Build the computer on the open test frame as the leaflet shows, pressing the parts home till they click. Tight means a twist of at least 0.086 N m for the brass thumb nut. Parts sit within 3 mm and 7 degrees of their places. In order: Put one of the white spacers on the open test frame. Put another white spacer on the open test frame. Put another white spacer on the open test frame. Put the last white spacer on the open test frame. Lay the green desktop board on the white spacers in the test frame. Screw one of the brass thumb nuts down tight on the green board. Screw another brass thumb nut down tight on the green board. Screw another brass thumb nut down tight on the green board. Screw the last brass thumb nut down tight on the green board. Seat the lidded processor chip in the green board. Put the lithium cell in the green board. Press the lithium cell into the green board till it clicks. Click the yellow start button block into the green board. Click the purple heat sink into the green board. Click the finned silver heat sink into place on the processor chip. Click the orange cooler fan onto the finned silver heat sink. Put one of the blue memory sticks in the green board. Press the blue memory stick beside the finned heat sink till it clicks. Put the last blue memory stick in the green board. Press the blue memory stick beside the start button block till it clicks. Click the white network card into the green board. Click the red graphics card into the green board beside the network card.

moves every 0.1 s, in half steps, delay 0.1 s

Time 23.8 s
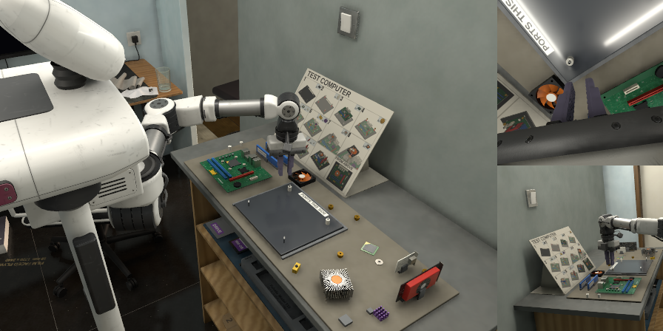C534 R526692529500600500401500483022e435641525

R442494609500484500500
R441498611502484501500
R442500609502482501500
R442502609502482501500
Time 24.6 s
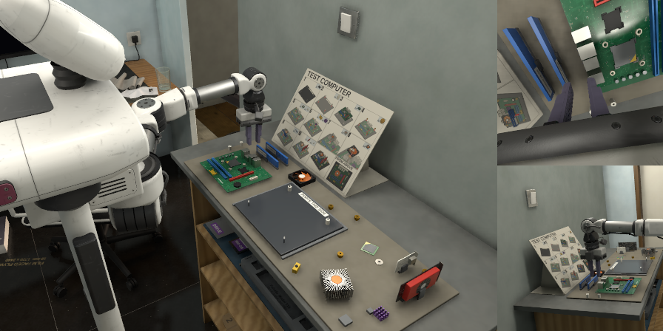C534 R502691575500600500409500460022e427641524

R456524587503488500500
R470528560502490501500
R486528532
R496520512
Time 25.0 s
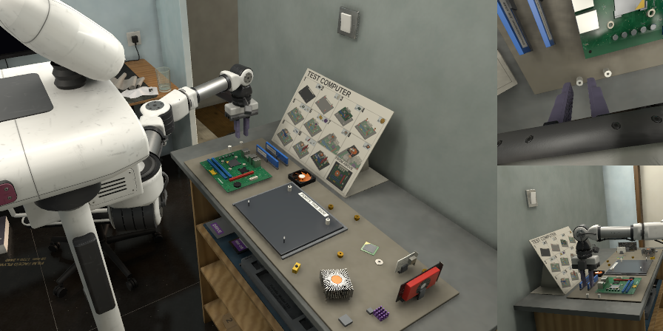C534 R493696593500600499413500451022e433643525

hold
hold
hold
R504516501
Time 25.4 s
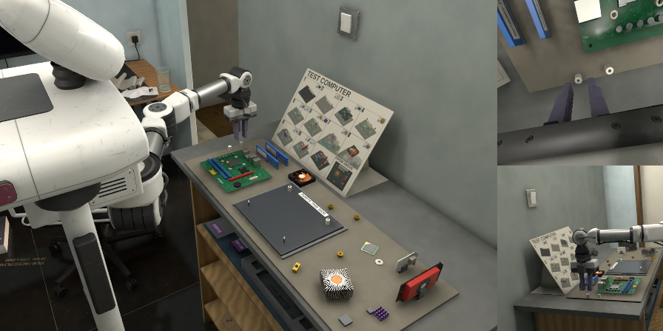C534 R492699595500600500413500451022e434644525

R504530501
R504536501
R502530501
R500518500
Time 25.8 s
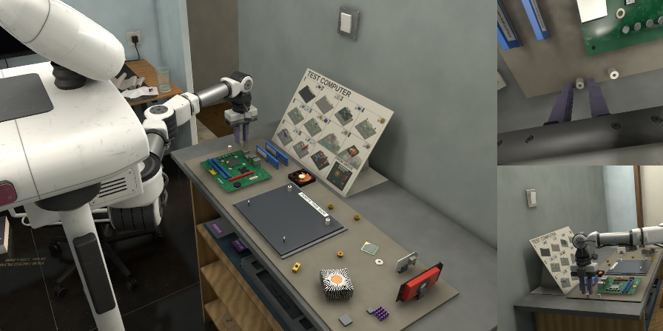C534 R493703595500600500413500451022e435647525

hold
hold
R500500500500500500493
hold
hold
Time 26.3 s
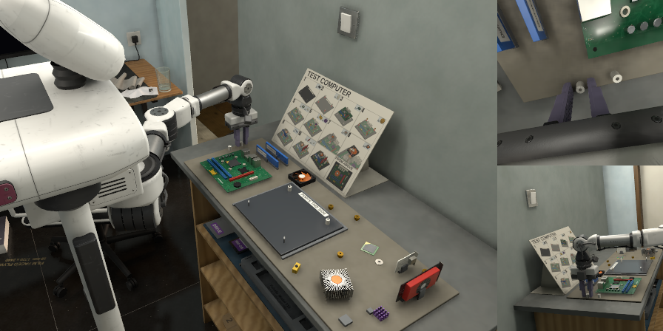C534 R493706595500600500413500451022e435648525

R500500500500500500493
hold
R500500500500500500496
hold
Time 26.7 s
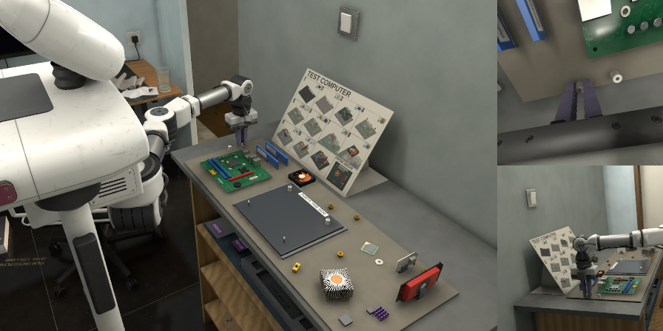C534 R493706595500600500413500451011e435648525

hold
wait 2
R500482497
R501464488
R502450464500506500500
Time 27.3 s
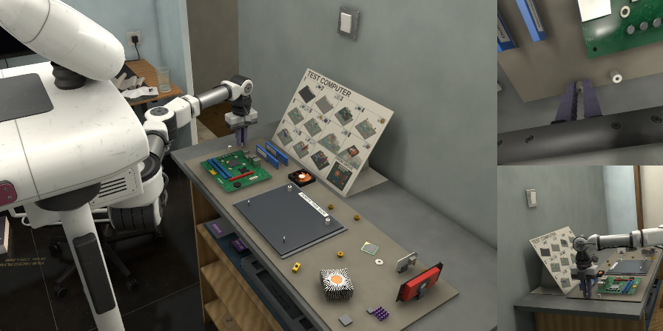C534 R493705595500600500413500451010e434647525

R504448438500510500500
R507454412500514500500e433484492
R508466393500516500500
R507480385498518499500
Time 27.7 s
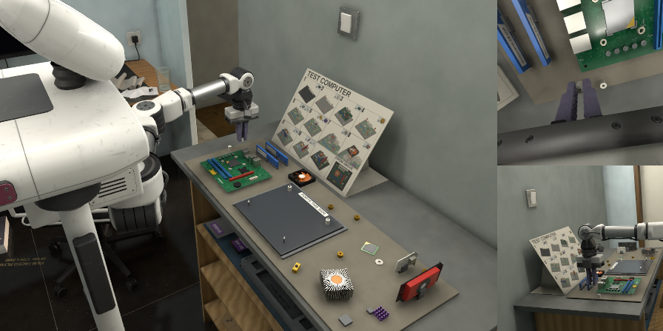C534 R494694583500600501410500456010e424643524

R508486383497520500500
R510492382497520500500
R510496382497518500500
R510500382497518500500
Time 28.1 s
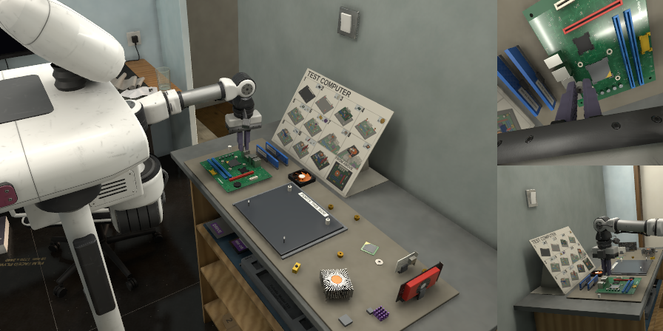C534 R495691559500600501405500469010e412641522

R510500382497520500500
R510502382498520499500
R510502382498518499500
R510504382499518502500
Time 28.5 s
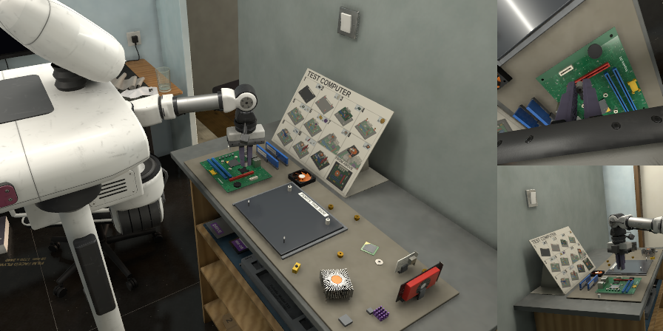C534 R497691535500600501402500482010e407640520

R510506384499518502500
R508510393498518499500e514510505
R507512408498516499500
R505516434498512499500
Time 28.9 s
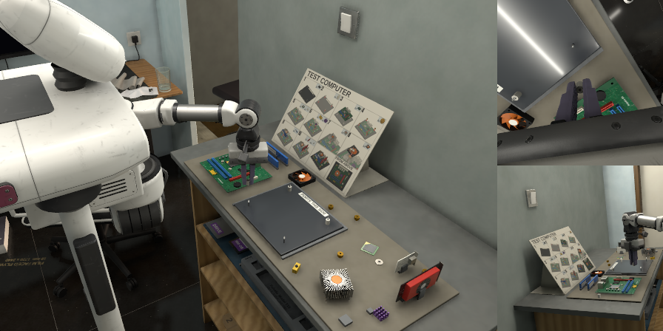C534 R498692511500600501400500495010e408640520

R504516458
R502510481
hold
hold
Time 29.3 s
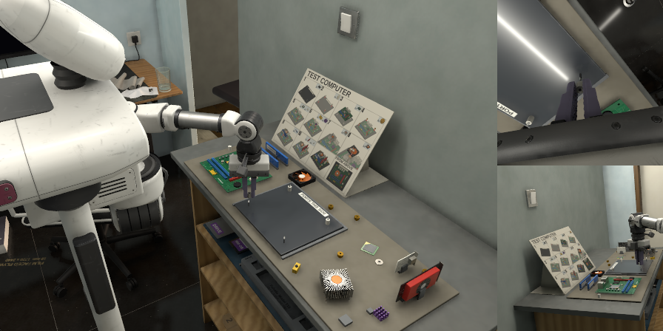C534 R499695501500600500400500500010e410642521

hold
R500502500
R500504497
R500506497
R500506497498502499500
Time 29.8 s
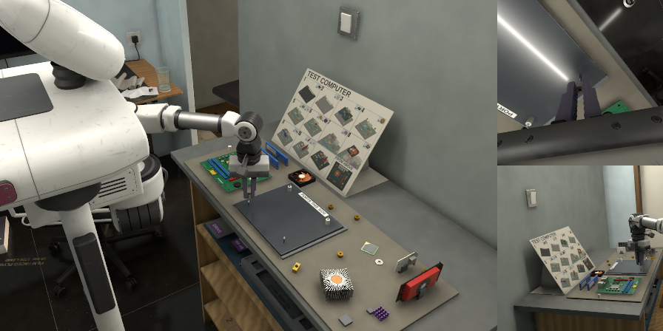C534 R499695501500600500400500500010e410642521

R500506497
R500508497
R500510500
R500512500
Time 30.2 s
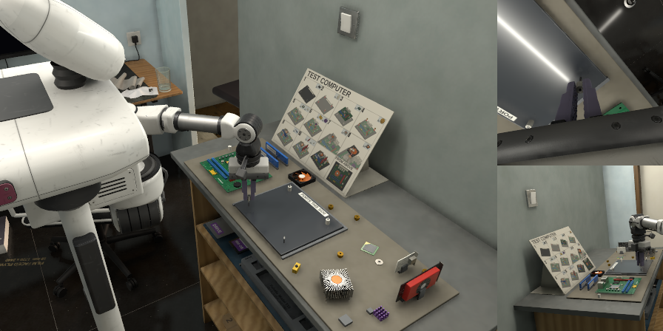C534 R499697500501600500400501501010e410643521

R500498500
R500492500
hold
hold
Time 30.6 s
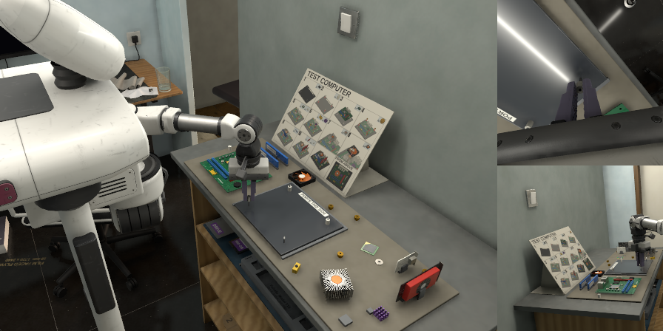C534 R499697500501600500400501501010e410643521

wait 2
R500498500
R502494501
R500490503
R499490504
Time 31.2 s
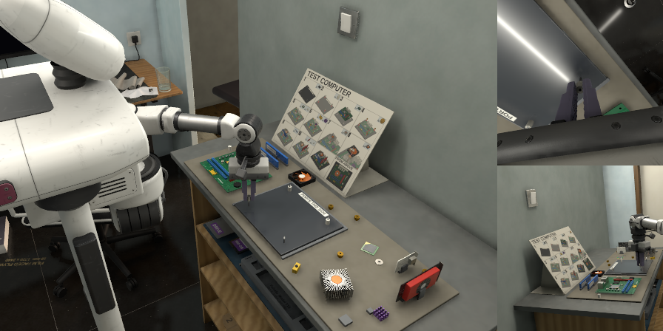C534 R499696500501600499400501501010e410643521

hold
hold
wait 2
R501502498
R501504498
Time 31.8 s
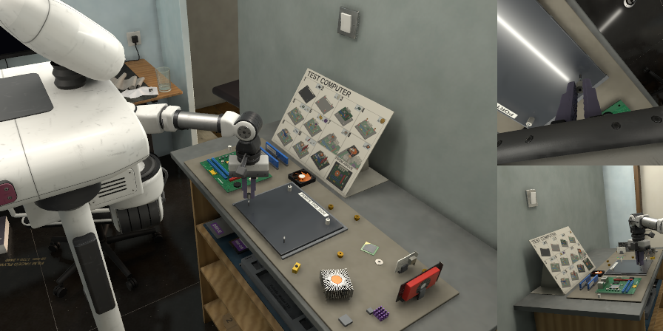C534 R499695501501600500400501501010e410642521

R500506497
R500508497
R500510497
R500510500
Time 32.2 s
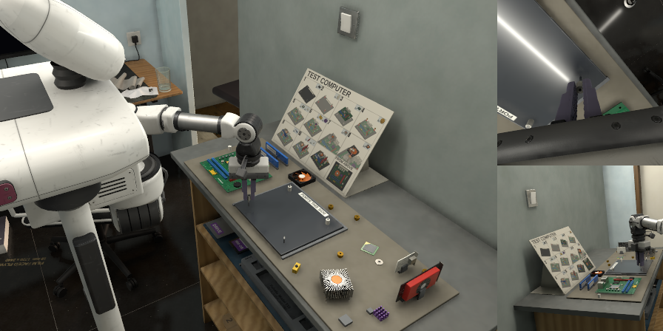C534 R499697500501600499400501501010e410643521

R500510500
R500512500
R500510500
R500510500
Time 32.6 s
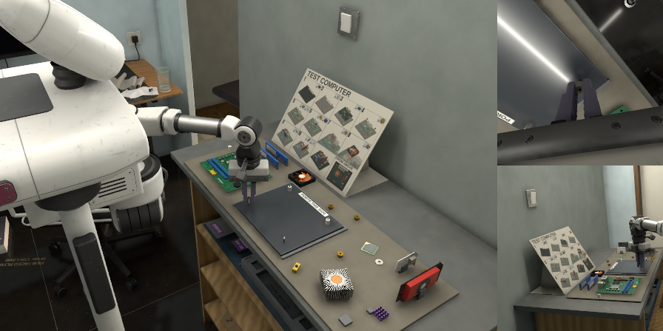C534 R499699500501600499400501501010e410644521

R500514500
R500500500
hold
hold
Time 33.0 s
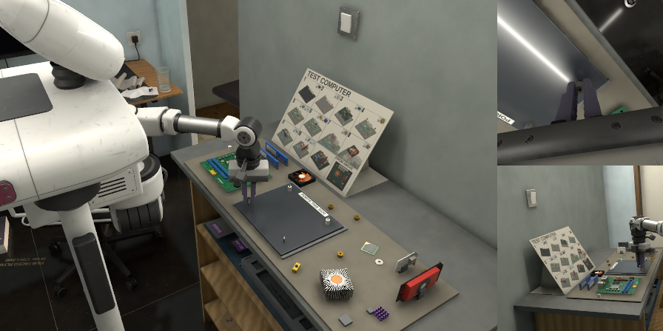C534 R499699500501600500400501501010e410644521

hold
hold
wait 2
R499502502
hold
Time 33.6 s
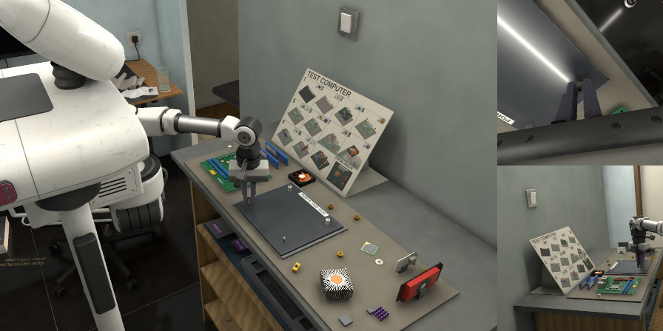C534 R499699500501600499400501501010e410644521

R499504502
hold
R500504500502500501500
R503506500
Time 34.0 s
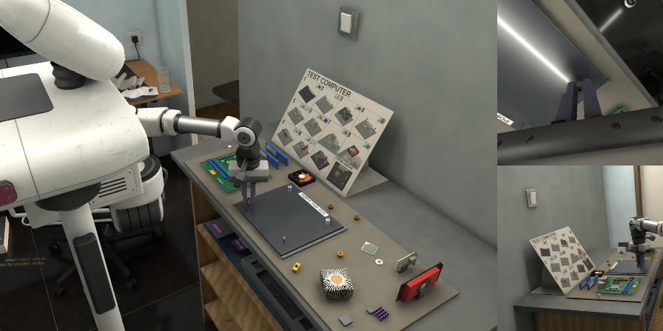C534 R498699500501600499400501501010e410644521

R503508500
R500510500
R500510500
R500510500
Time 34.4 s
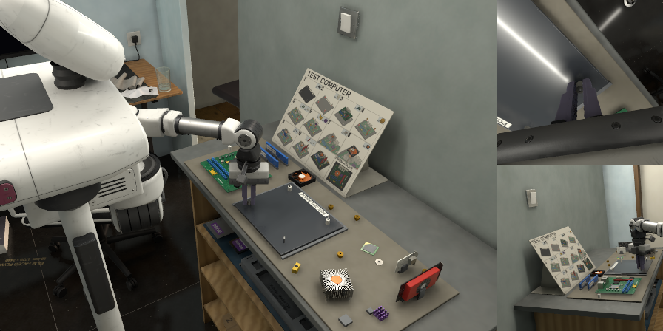C534 R498701500500600500400500501010e410645522

R500510500
R500508500
hold
hold
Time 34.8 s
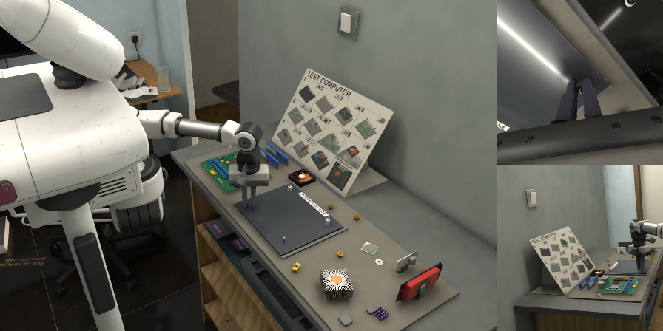C534 R499703500500600500400500501010e410646522

R500504500500500500510
R500504500500500500508
hold
hold
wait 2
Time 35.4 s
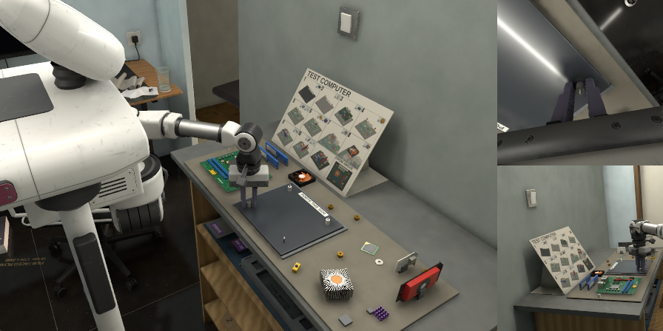C534 R499703500500600500400500501018e410646522

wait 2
R502478501
R501458506500498500500
R495452534500494500500
R486458568500492500505
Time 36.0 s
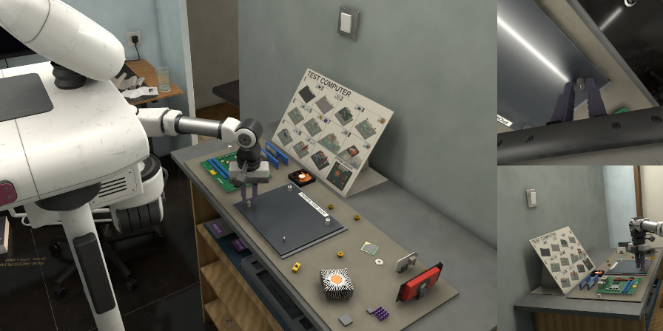C534 R499699501501600500400501501018e410644521

R479470600500488500500
R476482615500484500500
R474492623500484500500
R476496625500484500500
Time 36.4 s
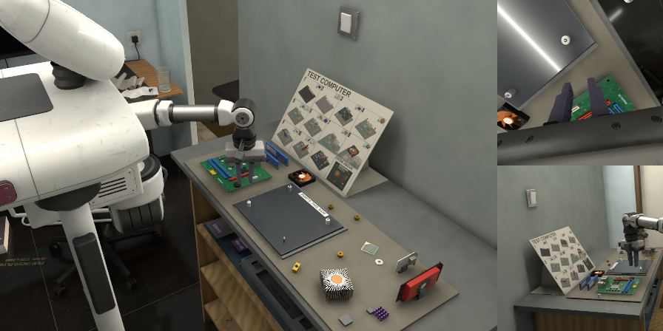C534 R495692519501600500400501492023e404641519

R476500625502484501500
R476500625502484501500
R476502625502484501500
R476504625502484501500
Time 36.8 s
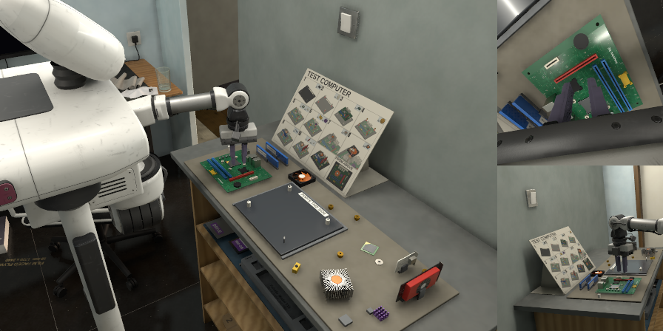C534 R490692545500600500402500481023e403641519

R476506625502484501500
R477510623502484501500
R478518614503484500500
R482524599503486500500
